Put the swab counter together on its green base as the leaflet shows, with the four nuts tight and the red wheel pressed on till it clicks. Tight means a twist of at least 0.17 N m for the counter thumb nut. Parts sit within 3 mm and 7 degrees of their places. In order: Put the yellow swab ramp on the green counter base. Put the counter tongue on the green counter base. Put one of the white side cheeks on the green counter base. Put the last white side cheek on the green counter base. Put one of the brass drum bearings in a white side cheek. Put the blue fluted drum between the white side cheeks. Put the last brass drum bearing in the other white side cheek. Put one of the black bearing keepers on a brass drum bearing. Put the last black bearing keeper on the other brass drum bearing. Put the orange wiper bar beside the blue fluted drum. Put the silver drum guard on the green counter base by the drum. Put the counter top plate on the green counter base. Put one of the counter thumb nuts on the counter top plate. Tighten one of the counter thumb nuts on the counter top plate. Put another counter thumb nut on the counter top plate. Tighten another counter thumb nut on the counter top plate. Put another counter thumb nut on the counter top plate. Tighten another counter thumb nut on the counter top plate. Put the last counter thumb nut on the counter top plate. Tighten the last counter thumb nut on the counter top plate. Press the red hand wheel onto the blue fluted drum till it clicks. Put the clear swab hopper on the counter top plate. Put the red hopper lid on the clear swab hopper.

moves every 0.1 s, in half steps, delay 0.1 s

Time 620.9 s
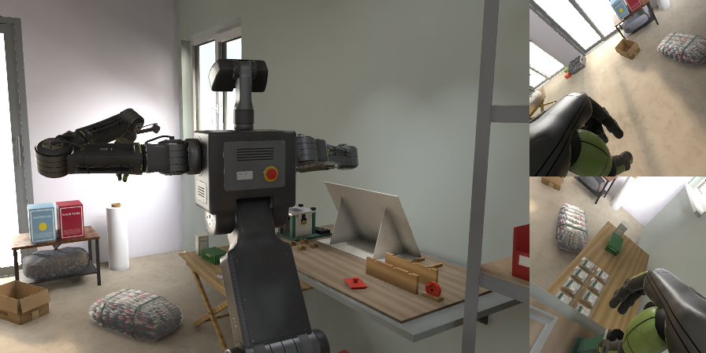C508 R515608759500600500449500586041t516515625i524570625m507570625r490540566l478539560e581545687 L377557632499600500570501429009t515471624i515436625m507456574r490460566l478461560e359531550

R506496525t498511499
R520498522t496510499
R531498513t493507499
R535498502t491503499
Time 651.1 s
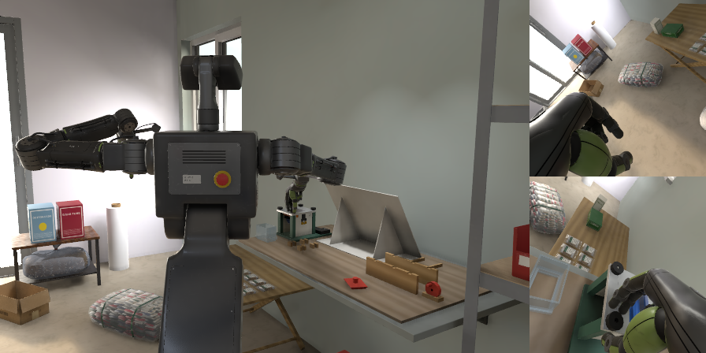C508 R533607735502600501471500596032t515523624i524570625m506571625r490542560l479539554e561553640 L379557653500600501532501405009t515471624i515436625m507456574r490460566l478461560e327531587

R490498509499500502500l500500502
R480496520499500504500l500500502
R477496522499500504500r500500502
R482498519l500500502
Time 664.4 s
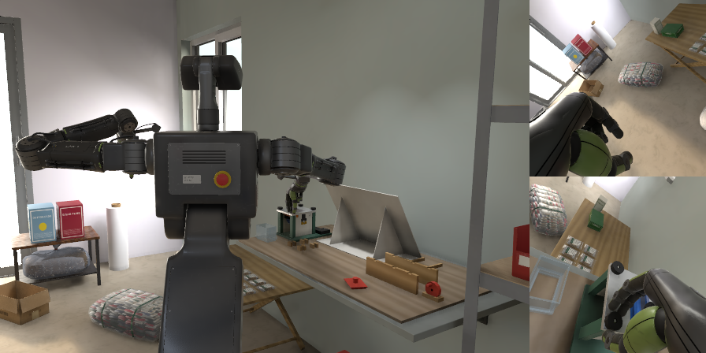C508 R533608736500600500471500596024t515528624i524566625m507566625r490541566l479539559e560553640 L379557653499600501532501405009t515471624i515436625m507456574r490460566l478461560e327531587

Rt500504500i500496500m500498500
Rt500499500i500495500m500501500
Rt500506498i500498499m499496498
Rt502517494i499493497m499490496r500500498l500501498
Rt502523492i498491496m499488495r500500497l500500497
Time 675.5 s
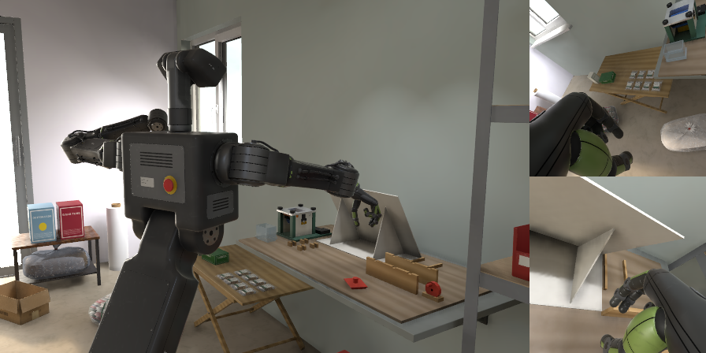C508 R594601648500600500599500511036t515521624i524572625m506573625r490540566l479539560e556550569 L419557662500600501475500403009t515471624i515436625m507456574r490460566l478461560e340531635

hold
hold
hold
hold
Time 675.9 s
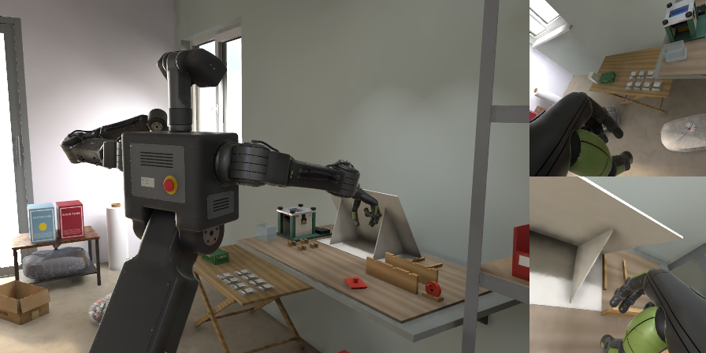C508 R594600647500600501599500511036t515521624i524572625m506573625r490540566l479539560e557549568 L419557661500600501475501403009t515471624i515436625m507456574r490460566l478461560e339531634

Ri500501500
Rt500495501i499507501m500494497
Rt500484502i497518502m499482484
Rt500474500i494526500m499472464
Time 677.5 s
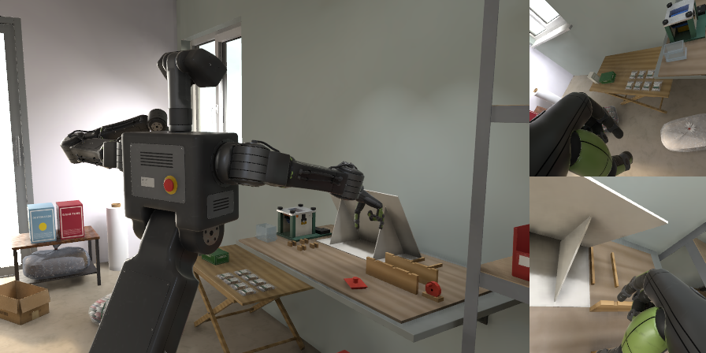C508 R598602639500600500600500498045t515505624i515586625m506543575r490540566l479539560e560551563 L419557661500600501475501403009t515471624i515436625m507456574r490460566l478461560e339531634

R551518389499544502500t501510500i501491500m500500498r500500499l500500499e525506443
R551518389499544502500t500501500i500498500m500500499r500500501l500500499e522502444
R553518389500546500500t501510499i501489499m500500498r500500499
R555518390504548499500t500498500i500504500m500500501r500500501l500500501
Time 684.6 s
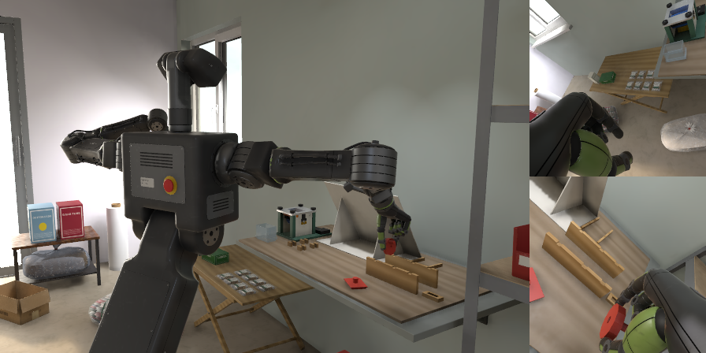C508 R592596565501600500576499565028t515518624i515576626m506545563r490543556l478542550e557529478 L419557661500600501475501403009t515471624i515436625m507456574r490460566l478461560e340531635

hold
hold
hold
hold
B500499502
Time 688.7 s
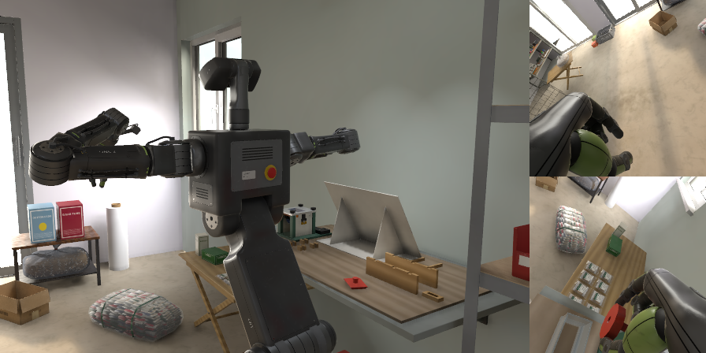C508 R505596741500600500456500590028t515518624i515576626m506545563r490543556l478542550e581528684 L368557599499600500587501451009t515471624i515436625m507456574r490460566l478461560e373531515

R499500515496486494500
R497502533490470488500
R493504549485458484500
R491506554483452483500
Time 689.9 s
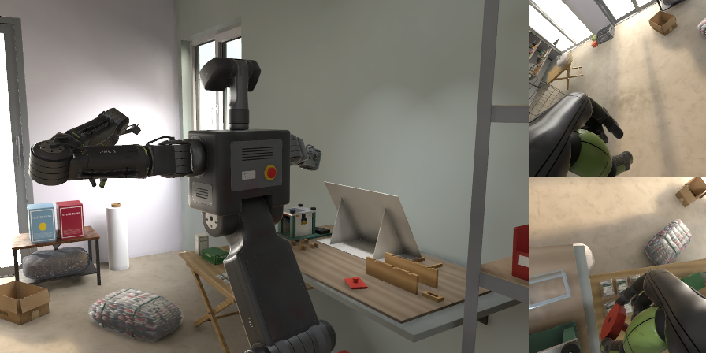C508 R506602766543589488412545514028t513518624i515576626m506545563r490543556l478542550e547548707 L368557599499600500587501451009t515471624i515436625m507456574r490460566l478461560e373531515

R539532527504446472500t502513498
R545536523504446472500
R550540520504446472500
R549538518504446472500
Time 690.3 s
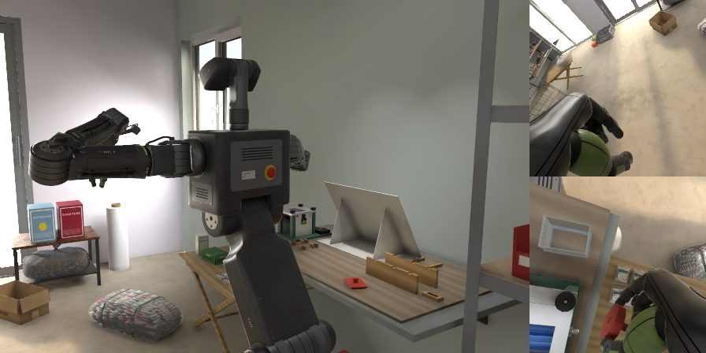C508 R516609773561579509423562481028t514518624i515576626m506545563r490543556l478542550e536549710 L368557599499600500587501451009t515471624i515436625m507456574r490460566l478461560e373531515

R541530515504456478500
R529522508501470485500
R516510504501484492500
hold
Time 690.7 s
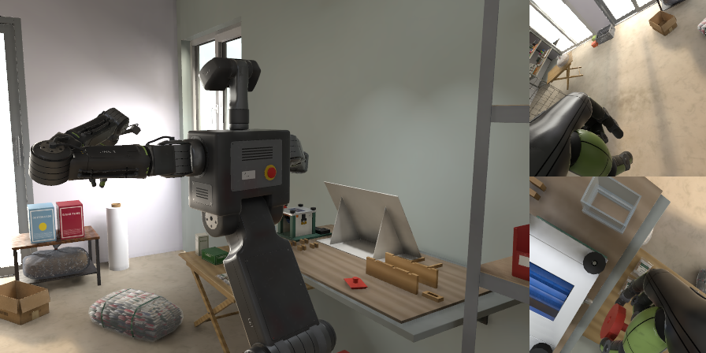C508 R524615777566569528441572462028t514518624i515576626m506545563r490543556l478542550e535551710 L368557599499600500587501451009t515471624i515436625m507456574r490460566l478461560e373531515

hold
hold
R503506491502502501500
R506516483e521500495
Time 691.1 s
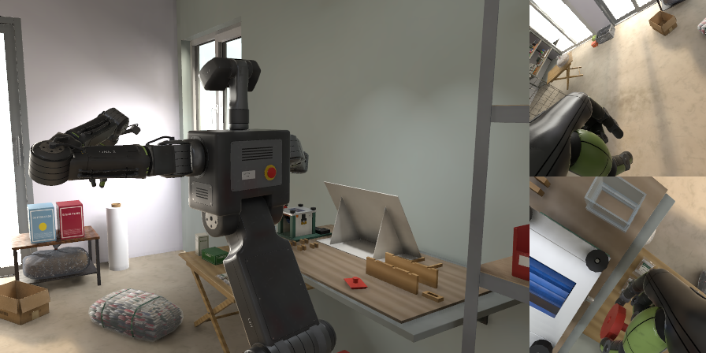C508 R524615777567569529442572462028t514518624i515576626m506545563r490543556l478542550e535552710 L368557599499600500587501451009t515471624i515436625m507456574r490460566l478461560e373531515

R508518477501504503500
R507514479
R509512480502502501500
R508508484
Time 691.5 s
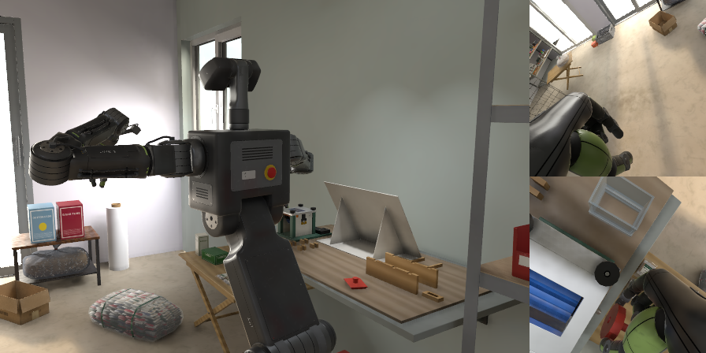C508 R525619773567569528441572464028t514518624i515576626m506545563r490543556l478542550e540552709 L368557599499600500587501451009t515471624i515436625m507456574r490460566l478461560e373531515

hold
R504498495
hold
R501498498
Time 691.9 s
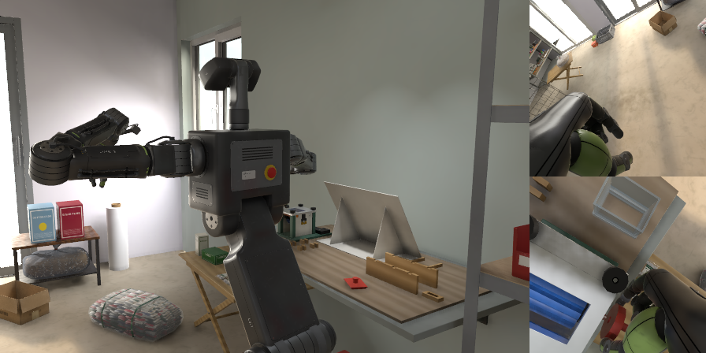C508 R526620771567569529441572465028t514518624i515576626m506545563r490543556l478542550e543552708 L368557599499600500587501451009t515471624i515436625m507456574r490460566l478461560e373531515

hold
R502496494
R504496489498498499500
R507496488
R508496490
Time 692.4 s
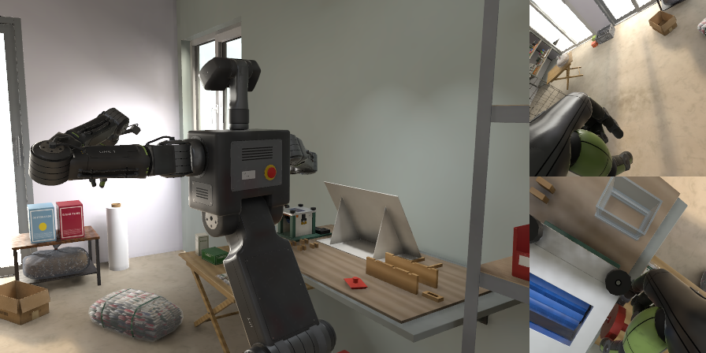C508 R527620770567569529441572464028t514518624i515576626m506545563r490543556l478542550e544552707 L368557599499600500587501451009t515471624i515436625m507456574r490460566l478461560e373531515

R508496490
R506498489
R506498489
R507498488
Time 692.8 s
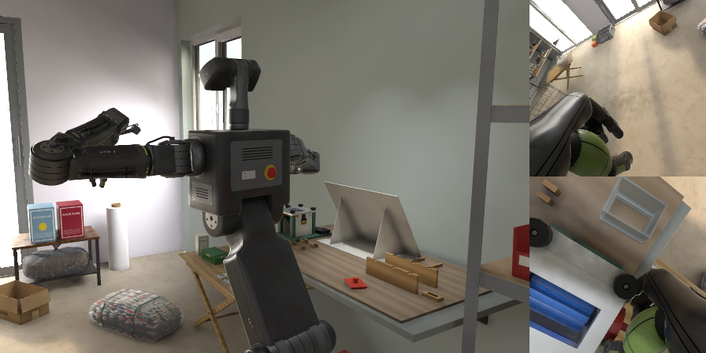C508 R528620768567569529441572463028t514518624i515576626m506545563r490543556l478542550e547552707 L368557599499600500587501451009t515471624i515436625m507456574r490460566l478461560e373531515

R503496491t503513498
hold
hold
Rt503516497i502483497
R501496496t504523495i503477494l500500501
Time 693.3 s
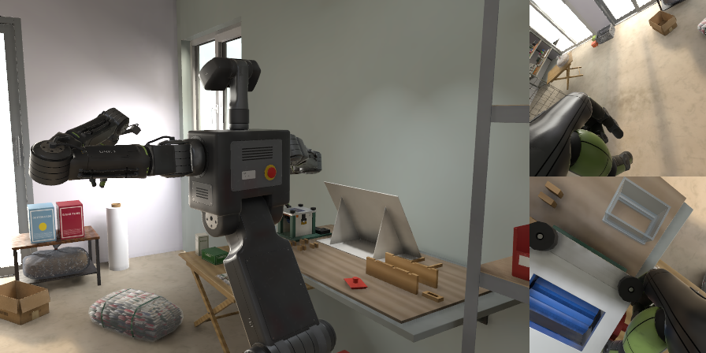C508 R529620767567569529441572463027t514518624i515576625m506545563r490543556l478542551e548551706 L368557599499600500587501451009t515471624i515436625m507456574r490460566l478461560e373531515

Ri503476494
Rt504524495i503475494
Rt504525494l501500500
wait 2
R505496493
R506496489
R509498486
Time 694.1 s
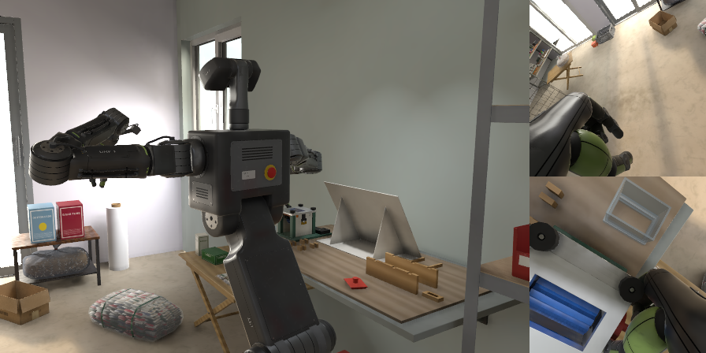C508 R529620767567569529441572463027t513518624i514576625m506545563r490543556l478542551e549551706 L368557599499600500587501451009t515471624i515436625m507456574r490460566l478461560e373531515

R510498484
R511496481
R514496479
R514498478t509524495
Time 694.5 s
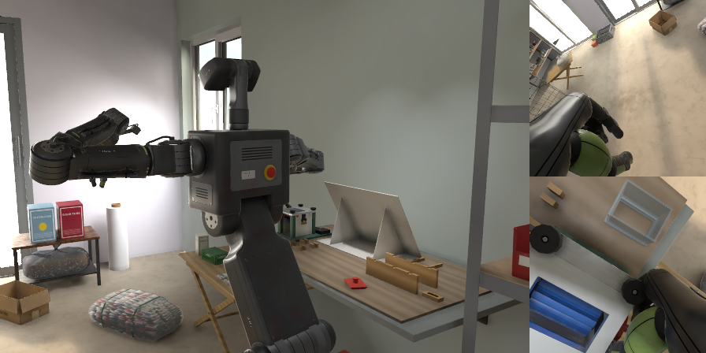C508 R529620766566569530441572464027t510519624i514576625m506545563r490543556l478542551e551551705 L368557600499600500587501451009t515471624i515436625m507456574r490460566l478461560e373531515

R500494494500500500500t507524495
R501496498
hold
R504498495499500497500
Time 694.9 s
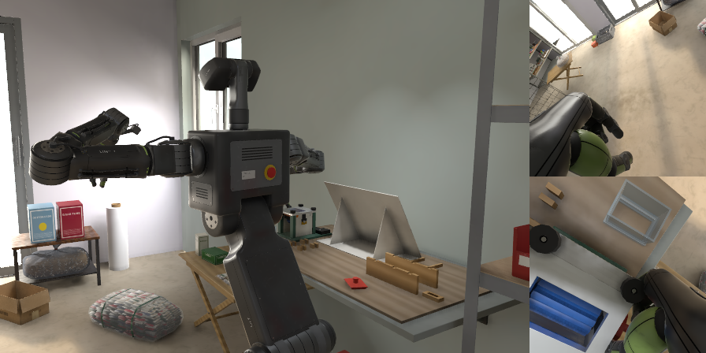C508 R529620766566569530440572465027t511519624i514576625m506545563r490543556l478542551e551550705 L368557599499600500587501451009t515471624i515436625m507456574r490460566l478461560e373531515

hold
hold
hold
R505498498498500499500t504524494
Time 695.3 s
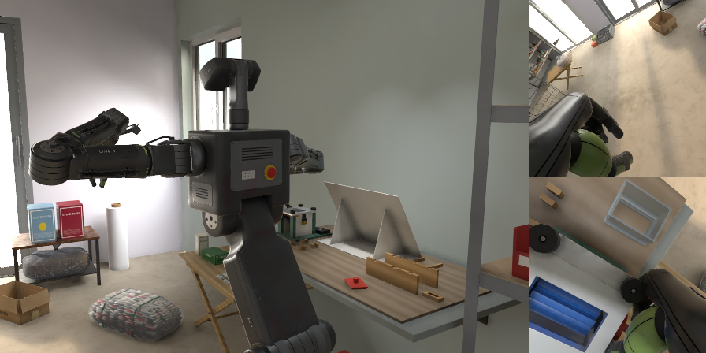C508 R529620766566569529441572464027t511518624i514576625m506545563r490543556l478542551e551551705 L368557599499600500587501451009t515471624i515436625m507456574r490460566l478461560e373531515

hold
R503498499
hold
hold
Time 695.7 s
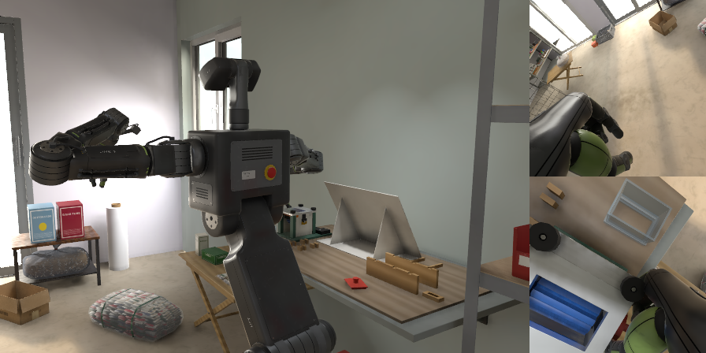C508 R529620766566569529441572464027t511519624i514576625m506545563r490543556l478542551e550551706 L368557599499600500587501451009t515471624i515436625m507456574r490460566l478461560e373531515

R501498498494506498500
R500498500491510497500
R499498502489512496500
R499498502487512495500
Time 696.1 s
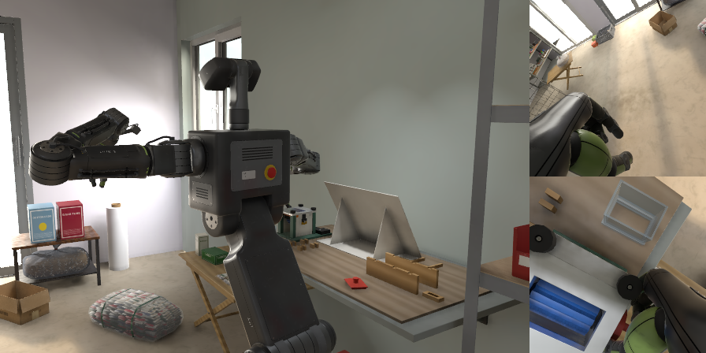C508 R529620767568569523440571463027t511519624i514576625m506545563r490543556l478542551e547552707 L368557599499600500587501451009t515471624i515436625m507456574r490460566l478461560e373531515

R499498502487512495500
R500496500489512496500
R500498500489510496500
R500498500491508497500
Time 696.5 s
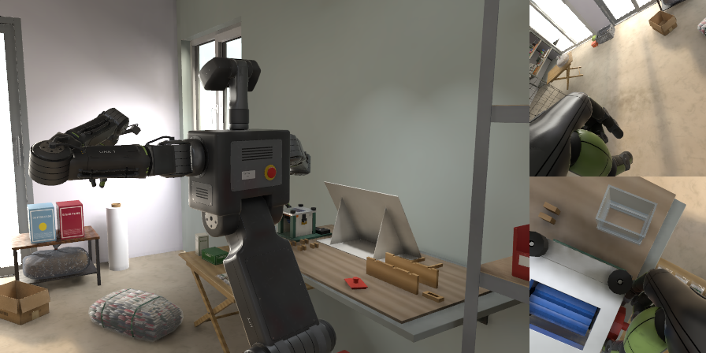C508 R529620767572569510439569462027t512519624i514576625m506545563r490543556l478542551e538553709 L368557599499600500587501451009t515471624i515436625m507456574r490460566l478461560e373531515

R501496498494506498500t502524495i504475494
hold
hold
hold
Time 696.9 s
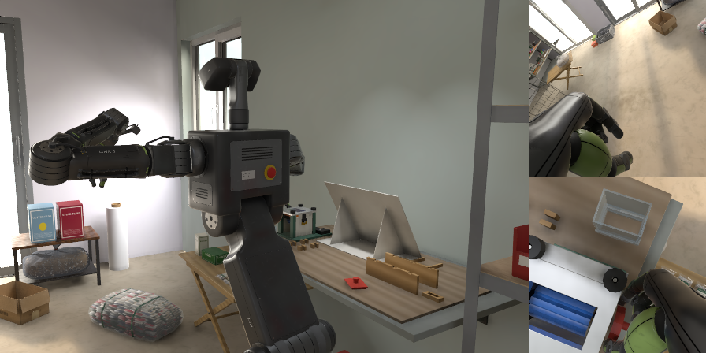C508 R529620767573569505438568462027t510519624i515576625m506545563r490543556l478542551e531554710 L368557599499600500587501451009t515471624i515436625m507456574r490460566l478461560e373531515

R504498495
R505498491
R506498489
R509498488
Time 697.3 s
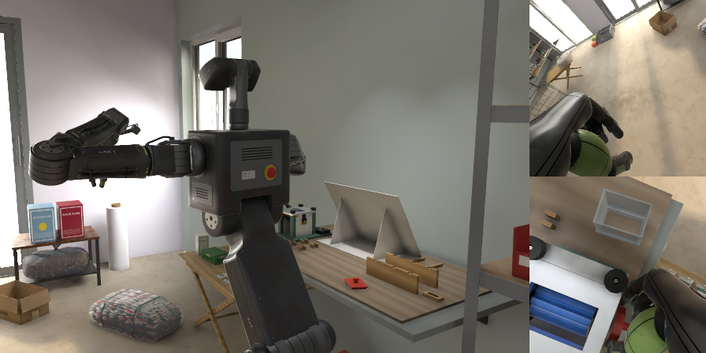C508 R529620767573569505438568462027t509519624i514576625m506545563r490543556l478542551e532554710 L368557599499600500587501451009t515471624i515436625m507456574r490460566l478461560e373531515

R511498487t506524495
R512498485
R512498483
R515498482
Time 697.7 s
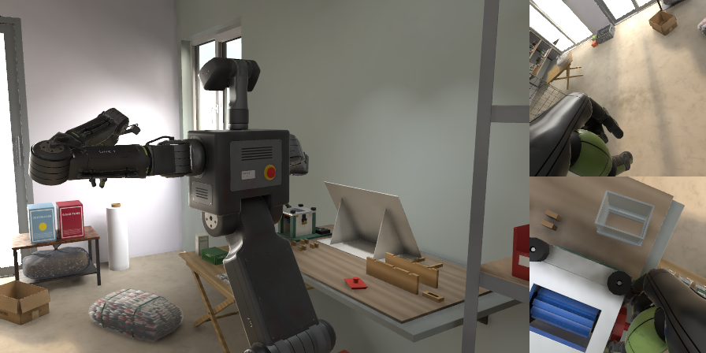C508 R529620766572569506438568462027t507519624i514576625m506545563r490543556l478542551e536553709 L368557599499600500587501451009t515471624i515436625m507456574r490460566l478461560e373531515

R516500480t510524495
R516500480
Rt513524495
R514500484t511523495
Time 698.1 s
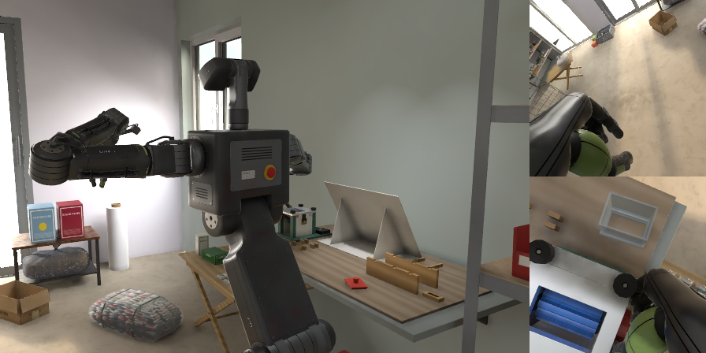C508 R530620765572569506438568462025t505519623i514574625m506545563r490543556l478542551e539553709 L368557599499600500587501451009t515471624i515436625m507456574r490460566l478461560e373531515

R501498496498500499500
hold
hold
R505498493
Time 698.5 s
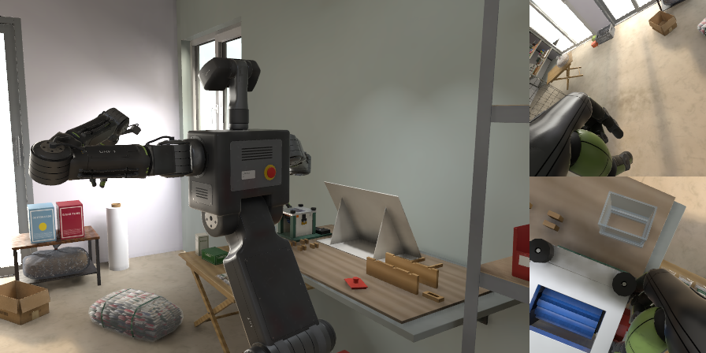C508 R530620765572569506437568462025t506519623i515574625m506545563r490543556l478542551e538553709 L368557599499600500587501451009t515471624i515436625m507456574r490460566l478461560e373531515

hold
hold
R503500499499502497500
R498500506
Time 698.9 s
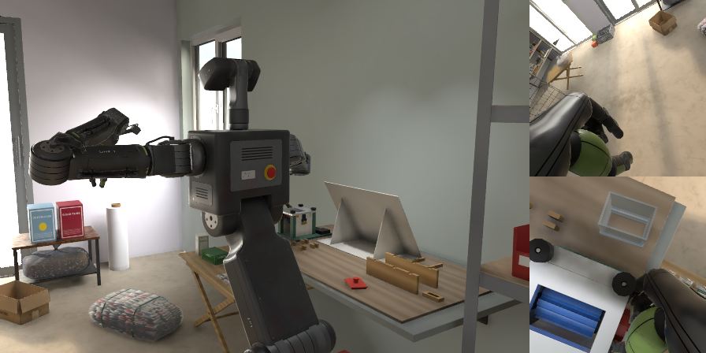C508 R530620765572569506438568462025t506519623i515574625m506545563r490543556l478542551e538553709 L368557599499600500587501451009t515471624i515436625m507456574r490460566l478461560e373531515

hold
hold
R498500499500500500500
hold
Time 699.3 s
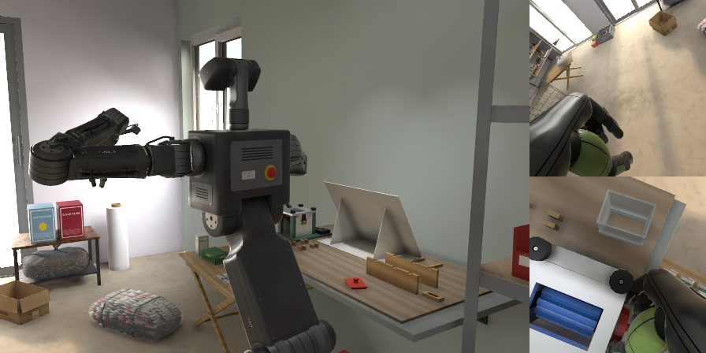C508 R530620766573568505438569461024t507519623i517571625m506545563r490543556l478542551e534554710 L368557599499600500587501451009t515471624i515436625m507456574r490460566l478461560e373531515

Ri501482495
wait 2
R497498501
R497498503
Rt508525495
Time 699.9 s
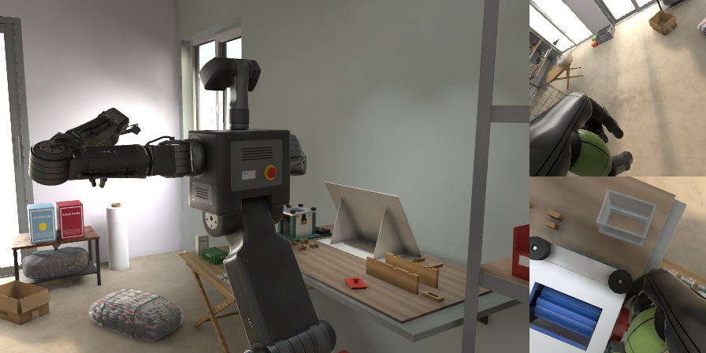C508 R530620766573568505439569461024t508519624i517570625m506545563r490543556l478542551e533554710 L368557599499600500587501451009t515471624i515436625m507456574r490460566l478461560e373531515

hold
R497498501
hold
R501498498500500500500
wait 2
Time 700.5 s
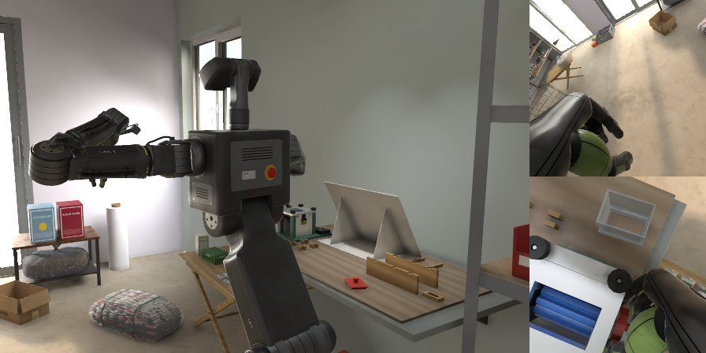C508 R530620766573568505439569460024t508519624i518570625m506545563r490543556l478542551e532554710 L368557599499600500587501451009t515471624i515436625m507456574r490460566l478461560e373531515

hold
Rt506519496i500485496
Rt502507499i500494499
Rt500499500i500501500
R500498500t500497500i500503500
Rt500496500i500505500
Rt504490500i499513500m500499505r500499502l500500502
Rt505492500i497515500m500499506r500498506l501498505 L501498498
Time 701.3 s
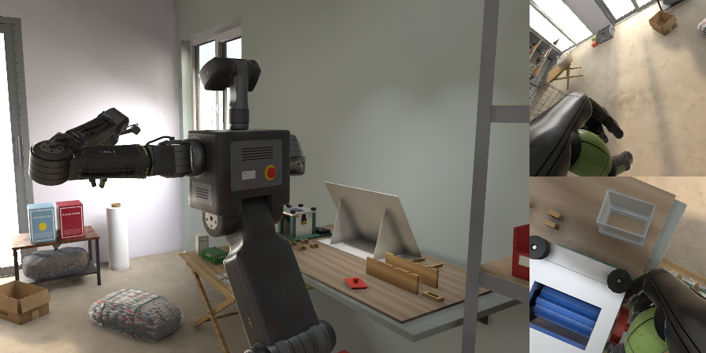C508 R530620766573568505439569460028t508515624i518573625m506545563r490543556l478542551e532554710 L368557599499600500587501451009t515471624i515436625m507456574r490460566l478461560e373531515

Rt506495501i497514500m500501507r500499504l501497505
Rt503500500i498503500m500500506r501497504l501498505
Rt502501500i499498500m500500505r501498504l500500503
Rt502501500i500496500l500500502
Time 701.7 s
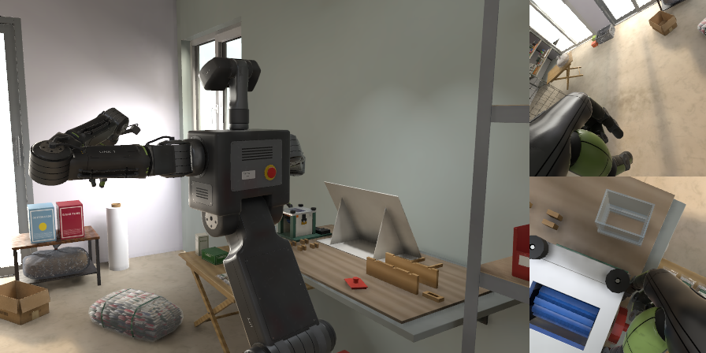C508 R529620767573568505439569461043t513508624i515588625m506544570r490541561l479539556e532554710 L368557599499600500587501451009t515471624i515436625m507456574r490460566l478461560e373531515

Rm500500502r500500502l500500502
Rt503501500r499500502
Rr499501501
Rr500501501
R501498498502500501500t503500501r500501501
R494496506507494505500
